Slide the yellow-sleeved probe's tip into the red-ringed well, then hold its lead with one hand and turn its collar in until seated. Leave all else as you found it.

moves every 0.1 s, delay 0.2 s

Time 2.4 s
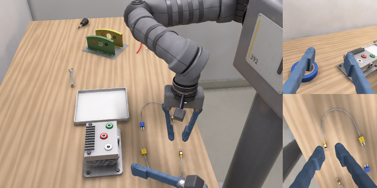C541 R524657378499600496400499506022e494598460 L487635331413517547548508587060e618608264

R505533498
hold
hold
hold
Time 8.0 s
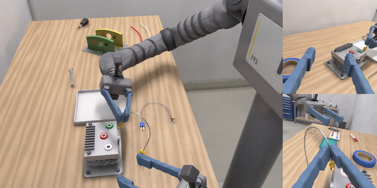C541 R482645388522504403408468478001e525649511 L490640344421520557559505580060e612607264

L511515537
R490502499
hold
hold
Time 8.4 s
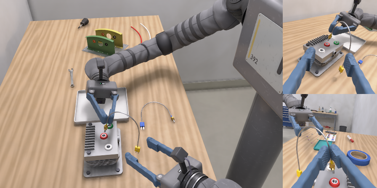C541 R471647388523500403406475478001e520649504 L495647362435525572574500567060e601608266

hold
hold
hold
hold
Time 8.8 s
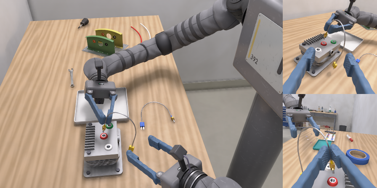C541 R470647388523500403406475478001e520649503 L496647363436526573575500566060e600608266

hold
hold
R499504500505501498500
R497507499509502496500
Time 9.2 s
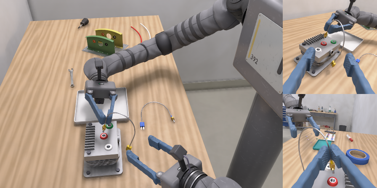C541 R470647388523500403406475478001e520649503 L496647363436526573575500566060e600608266

R495510499511502491500
R494511499509501487500
R493511498506500485500
R494510498504500487500
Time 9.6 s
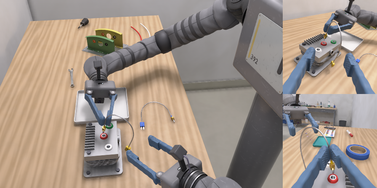C541 R469648387521506403404481478001e519647505 L496647363436526573575500566060e600608266

R496509499502500491500
R498508500
R499507500
R500506500
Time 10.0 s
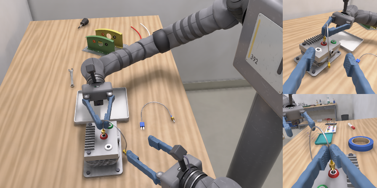C541 R467652387523509403403496477001e517646503 L496647363436526573575500566060e600608266

hold
R500502500
hold
hold
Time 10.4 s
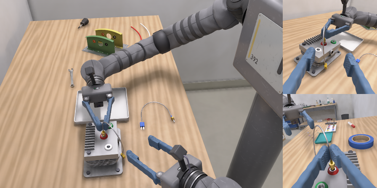C541 R467654387522509403403498477001e518646503 L496647363436526573575500566060e600608266

hold
L488513506
L476524513
L468529519
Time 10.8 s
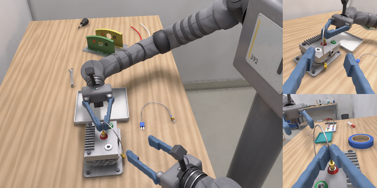C541 R467654387522509403403498477001e518646503 L496647363436526573575500566060e600608266

L469524521
L472515522
L476508522
L484503516
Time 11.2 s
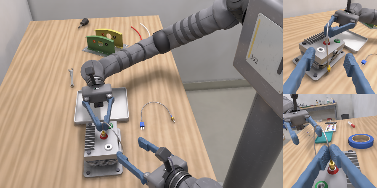C541 R467654387522509403403498477001e518646503 L487654368437526573575500566060e591615270

L492501509
hold
hold
hold
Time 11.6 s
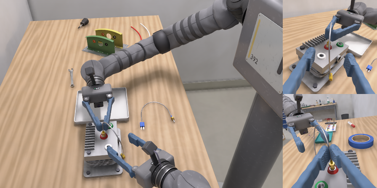C541 R467654387522509403403498477001e518646502 L481656374436526573575500566060e583616273

hold
R500500499500500500519 L500500500500500500460
L500500500500500500460
L500500500500500500460
hold
L500500500500500500460
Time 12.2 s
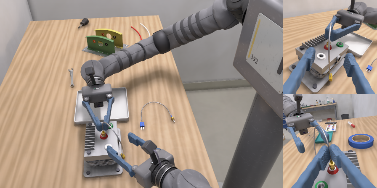C541 R467654387522509403403498477001e518646503 L481656374436526573575500566060e582616273

L500500500500500500469
hold
hold
R498497509500501499500 L504498502
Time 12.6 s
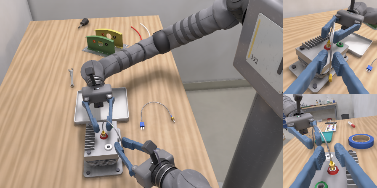C541 R467654387523509403403498477020e517646502 L481656374436526573575500566001e582616273

R494491525501502498500 L511493508500500501500
R490486533503505496500 L517489514
R488485529506508493500 L520489520
R489487517508512490500 L517491519501500501500e492484500
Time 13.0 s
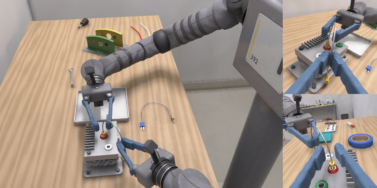C541 R467653389522509403402499478020e518646504 L482656375436526573575500566000e582615273

R490488508510515488500 Le494491501
R491489505511517487500 L505498506
R491489503511518486500
R490490503511518486500
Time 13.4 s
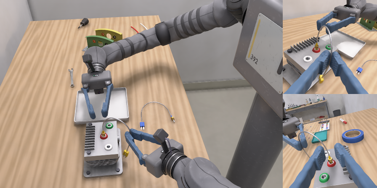C541 R463649397512515402401509490020e520641513 L488653380436525573575501566000e580610272

R490489502511518486500
R490490502511518486500
R491489503512518486500
R491490503512518486500
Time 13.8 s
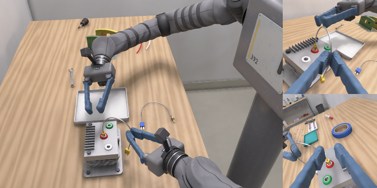C541 R460645397495527404404524511020e520634521 L488652381436524573575501566000e580609272

R491490503512518486500
R490490503511518486500
R490490504511518485500
R490490504512518485500
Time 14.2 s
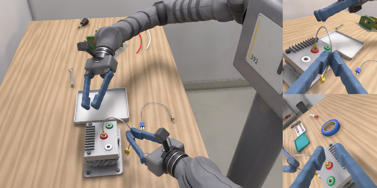C541 R457642398482541411413535534020e516623524 L488652381436524573575500566000e580610272

R491490504512518485500
R492490503512518486500
R492490503512518486500
R493492503512518486500
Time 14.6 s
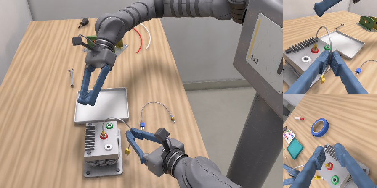C541 R454639399474556421428543554020e512614522 L488652381436524573575500566000e580610272

R494495502512518486500
R498499499512518486500
R502505496512518486500
R505509494512518486500
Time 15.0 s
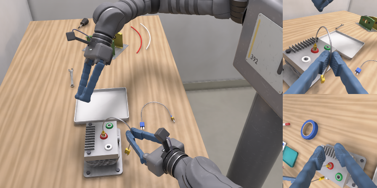C541 R451636400469570435447544573020e506607517 L488652381436524573575500566000e580609272

R507513493512517486500
R508513492512517486500
R508513492512517486500
R509513492513518486500
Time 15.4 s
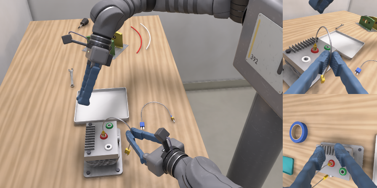C541 R452639399470582451470541586020e501601507 L488652381436524573575500566000e580609272

R509514492513518487500
R509513492512518487500
R509513492512517486500
R508513492512517486500
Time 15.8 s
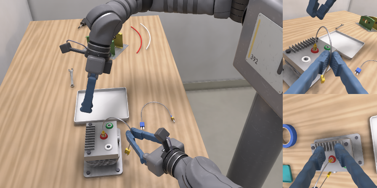C541 R455643396476592468494531595020e496596495 L488652381436524573575500566000e580609272

R509512491512517486500
R510513491512517487500
R511513492512517487500
R513516491510515489500
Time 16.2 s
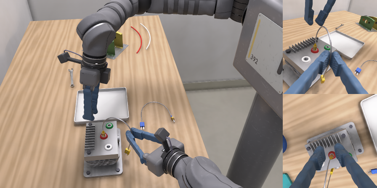C541 R458647393486598485516517597020e493592482 L488652381436524573575500566000e580609272

R517522490507511491500
R519529490505507494500
R518534492
R512530495501491499500
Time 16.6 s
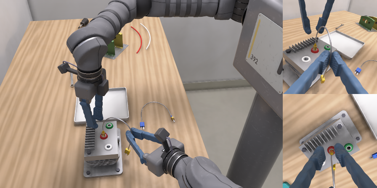C541 R462652390497600498534503594020e493591470 L488652381436524573575500566000e580609272

R507520497500472500500
R502509499499455500500
R501502500500444500500e500493501
R500500500499440500500
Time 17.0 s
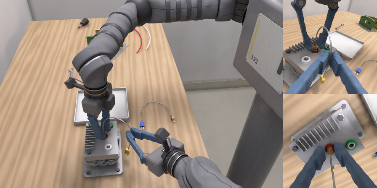C541 R467662388500600500527500596020e493596467 L488652381436524573575500566000e580610272

R500500500500439500500
R500500500500439500500
R500499500500439500500
R500499500499439500500
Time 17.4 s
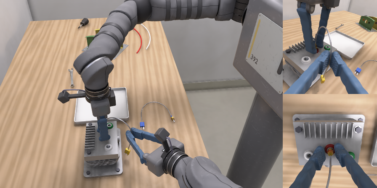C541 R467663388500600500465500594020e493593467 L488652381436524573575500566000e580610272

R500500500499439500500
R500500500500450500500
R500500500500468500500
hold
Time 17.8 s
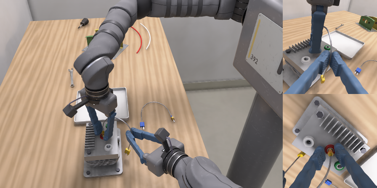C541 R467663388500600500413500550020e493589467 L488652381436524573575500566000e580610272

R500499500500495500500
hold
R500500500
R500500500500500500480
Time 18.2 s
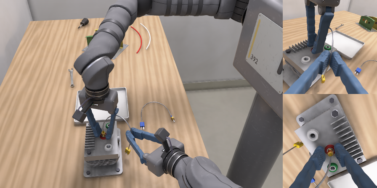C541 R467663388500600500403500524020e493588467 L488652381436524573575500566000e580610272

hold
hold
hold
hold
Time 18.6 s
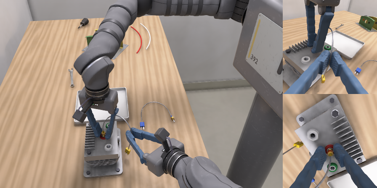C541 R467663388500600500403500524010e493588467 L488652381436524573575500566000e580609272

hold
R501500500500504500500
R501500500500522500500
R501500500500543500500
R501500500500560500500
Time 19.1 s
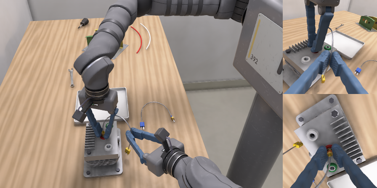C541 R467663388500600500403500524009e493588467 L488652381436524573575500566000e580609272

R501500500500567500500e500515502
R501500500500570500500
R501500499500571500500
R501500499499571500500
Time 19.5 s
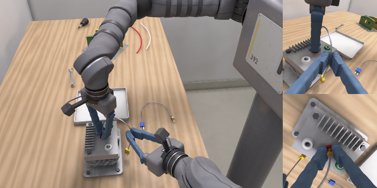C541 R466663388500600500430499571009e493590467 L488652381436524573575500566000e580610272

R501500499499571500500
R501500499499571500500
R501500499500571500500
R501500498500571500500
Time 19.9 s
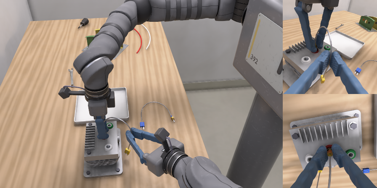C541 R466663389500600500500500600009e493595468 L488652381436524573575500566000e580610272

R501500498500570500500e502519497
R501500498500570500500
R500500498499571500500
R500500498499571500500
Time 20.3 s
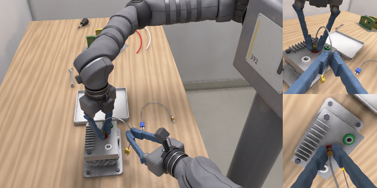C541 R466663389500600500571500570009e493600467 L488652381436524573575500566000e580610272

R500500497499567500500
R500500497500549500500
R499500497500528500500 L500500500
hold
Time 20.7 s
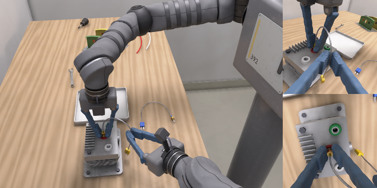C541 R467663389500600500600500501009e494606467 L488652381436524573575500566000e580610272

hold
hold
hold
R499500497499500500510
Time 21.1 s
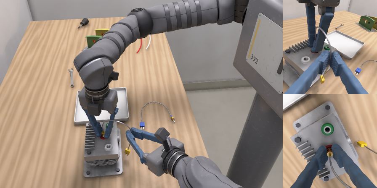C541 R467663389500600501597500476009e494607466 L488652381436524573575501566000e580609272

R499500497499500500508
hold
hold
R500500499
hold
